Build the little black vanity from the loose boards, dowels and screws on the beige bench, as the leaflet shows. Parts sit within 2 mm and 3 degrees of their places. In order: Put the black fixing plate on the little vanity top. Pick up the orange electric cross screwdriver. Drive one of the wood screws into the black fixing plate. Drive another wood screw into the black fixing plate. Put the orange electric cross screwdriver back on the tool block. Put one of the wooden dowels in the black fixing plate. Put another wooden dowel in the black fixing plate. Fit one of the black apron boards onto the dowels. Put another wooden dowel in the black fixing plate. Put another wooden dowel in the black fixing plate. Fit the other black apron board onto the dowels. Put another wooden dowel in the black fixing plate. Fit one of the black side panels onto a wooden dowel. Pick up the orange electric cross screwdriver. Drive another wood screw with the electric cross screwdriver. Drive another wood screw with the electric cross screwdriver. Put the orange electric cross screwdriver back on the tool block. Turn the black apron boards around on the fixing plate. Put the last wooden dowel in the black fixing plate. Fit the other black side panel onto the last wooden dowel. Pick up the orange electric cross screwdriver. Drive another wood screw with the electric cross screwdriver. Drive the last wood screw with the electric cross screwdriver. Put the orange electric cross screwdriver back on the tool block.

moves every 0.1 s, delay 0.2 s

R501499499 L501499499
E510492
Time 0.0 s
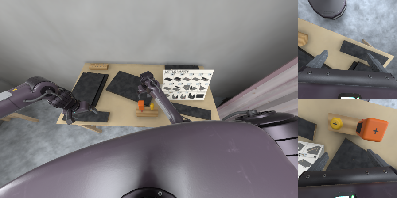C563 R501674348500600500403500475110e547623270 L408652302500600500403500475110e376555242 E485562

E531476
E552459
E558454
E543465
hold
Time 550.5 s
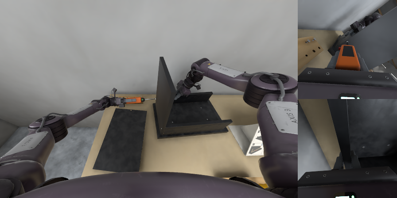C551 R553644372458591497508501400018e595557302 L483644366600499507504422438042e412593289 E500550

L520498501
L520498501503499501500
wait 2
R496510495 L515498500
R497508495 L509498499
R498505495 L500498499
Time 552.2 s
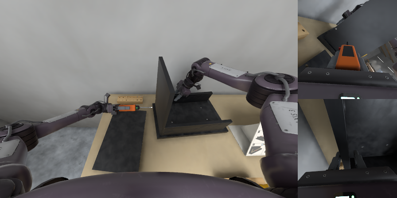C551 R551643370458591497508500400036e595556301 L474640344600500499499423436042e392586276 E500550

R502473498 L510490445500508499500
R508468496502501500500 L510489445500508500500
R514466494505503500500 L510489446500508500500
R524465492508505499500 L510491448500508500500
R531465491510507499500 L510491452500507500500
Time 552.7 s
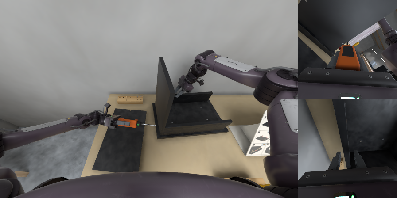C551 R553632370458591498507502400036e599550298 L479634314599500485490423437042e383576266 E500550

R534464490511508499500e535489465 L507493463500505499500
R535464490511507498500 L504495477500504499500
R535464491512507498500 L501498489500502500500
R535463491512508499500 L500499497
R536463490512508499500
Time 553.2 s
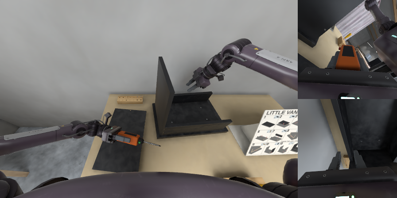C551 R569612366462590521495521402036e619544280 L483630292596499474483423438042e378571262 E500550

R536463489512507498500
R534464490511507498500
R530467491510507499500 L500499499
R522475493508505499500
R515484495505503499500
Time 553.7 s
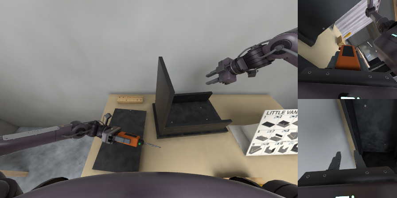C551 R589592361470583546482543411036e630546258 L483630291596500473483423438042e378571261 E500550

R507493498
R501498499
hold
hold
hold
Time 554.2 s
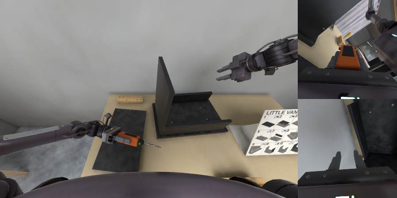C551 R596584359473579555478550416036e632547251 L483630291596500473483423438042e378571261 E500550

hold
L500500498
hold
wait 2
B499499500
B497495500
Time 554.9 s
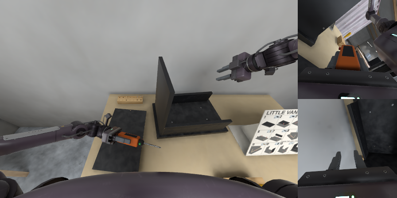C551 R596584359473580554478550416036e632547251 L483631291596500473483423438042e378571261 E500550

B493489500
B489482500
B485476499
B482471499
B479467499
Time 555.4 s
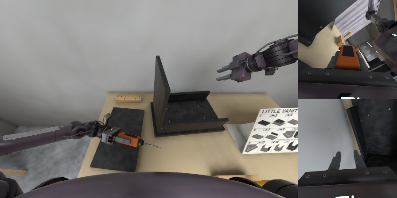C551 R596584358474580554479550416036e632547251 L483631291596499473483423439042e378571261 E500550

B476462499
B473457499
B470454499
B468450499
B466447498
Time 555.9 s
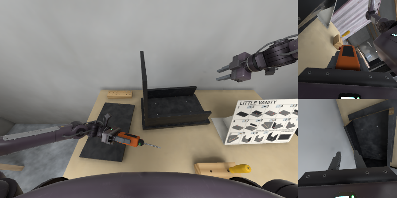C551 R596584359473580554478550416036e630547253 L483631291596500473483423439042e376571263 E500550

B465444498
B464443498
B463441499
B462441499
B462440499
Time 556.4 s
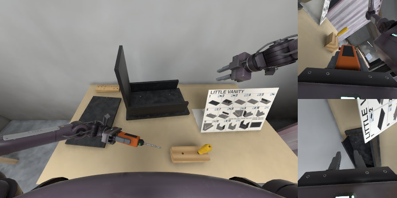C551 R596584359473580554478550416036e629547253 L483631291596500473483423438042e375571263 E500550

B462441498
B463442498
B464444498
B466446499
B468448499
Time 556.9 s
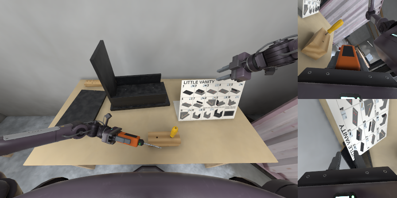C551 R596584359473579554478550416036e629547254 L483631291596500473483423438042e375571264 E500550

B469451499
B471455499
B474459499
B478464499
B480469499
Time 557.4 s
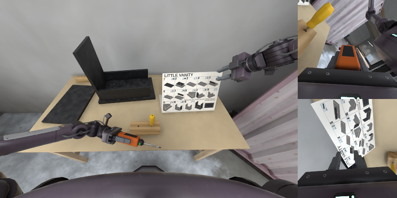C551 R596584359473579554478550416036e629547253 L483631291596500473483423438042e375571263 E500550

B483474499
B487479500
B491485500
B494491500
hold
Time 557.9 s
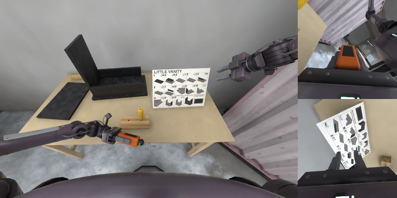C551 R596584359473579554478550416036e631547253 L483631292596500473483423438042e377571263 E500550

hold
hold
hold
hold
hold
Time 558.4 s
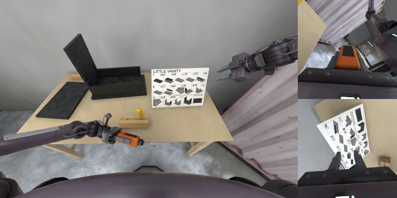C551 R596584359473580554478550416036e633547251 L483631291596500473483423439042e379571261 E500550

hold
hold
hold
L499498502496499504500
L499496505490498509500
L498494509484496515500
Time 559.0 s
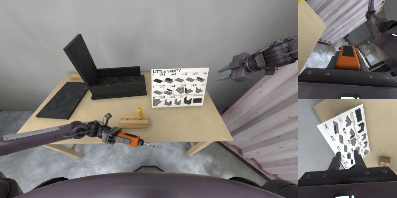C551 R596584359473580554478550416036e632547251 L483631291596500473483423438042e378571261 E500550

L497492513478494521500
L495491515474493525500
L495491516472492527500
L494490518472489527500
L494489518474486527500
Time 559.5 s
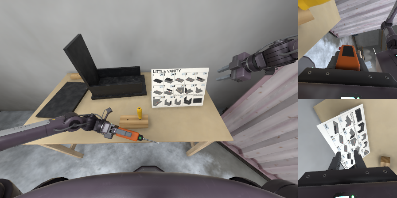C551 R596584359473580554478550416036e632547251 L482628297595524478516407468042e376565258 E500550

L494489518476483527500
L493489518477480527500
L493489518478478526500
L493488519480476526500e511488527
L492487519483474526500
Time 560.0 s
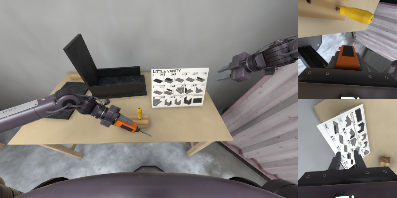C551 R596584359473580554478550416036e632547251 L478623308577561483564427524042e377561262 E500550

L492487519485472526500
L492487519487471525500
L492487519490469524500e525473534
L492487519493467523500e527461530
L491486518495466522500e531454526
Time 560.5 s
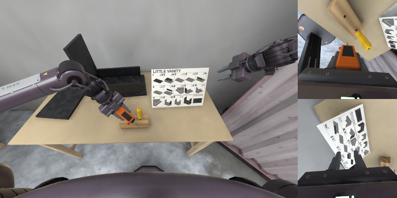C551 R596584359473580554478550416036e632547251 L474617319545589491562476574042e385554278 E500550

L491486516497468520500e534453521
L492487514499471518500e536457517
L494490511500477513500e532467512
L495493507500485509500e523477507
L496496502500493504500e514489504
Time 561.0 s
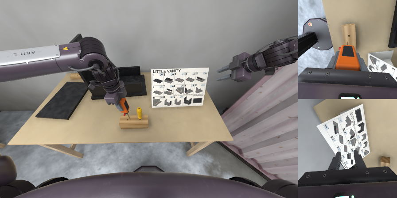C551 R596584359473580554478550416036e632547251 L470610329508600500512499599042e401530290 E500550

L498498499500498501500
hold
hold
L499501499
L499504499e503498501
